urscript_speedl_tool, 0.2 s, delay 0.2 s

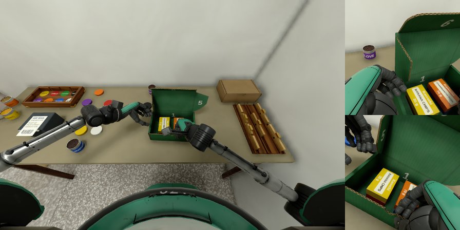R 20 487 250, -27 96 0, 1 1 100, 4, tips 16 40 123, 21 58 125, 4 58 124, -13 58 121, -27 56 110. L -114 443 313, 64 76 -8, -12 0 -99, 43, tips 15 -16 125, 21 -74 125, 4 -74 126, -12 -75 122, -27 -75 109. Base. Head 0 49. Camera 1346, 0 80 60, 100 0 0

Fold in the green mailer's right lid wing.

speedl(in_tool([-0.167, 0.005, -0.114, 0.14, 0.40, -0.26]), a=5) # right
rq_move(120) # right
set_thumb([-0.001, -0.060, -0.002]) # right
set_index([0.000, 0.056, 0.000]) # right
set_middle([0.000, 0.056, -0.002]) # right
set_ring([0.000, 0.056, 0.005]) # right
set_little([-0.001, 0.050, -0.002]) # right
speedl(in_tool([0.042, 0.099, 0.031, 0.05, -0.47, -0.08]), a=5) # left
rq_move(205) # left
set_thumb([0.002, -0.042, -0.010]) # left
set_index([0.000, 0.026, -0.005]) # left
set_middle([0.000, 0.011, -0.005]) # left
set_ring([0.000, 0.010, 0.000]) # left
set_little([-0.001, 0.005, 0.001]) # left
set_base([0.000, 0.000, 0.00])
set_head([0.00, 0.00])
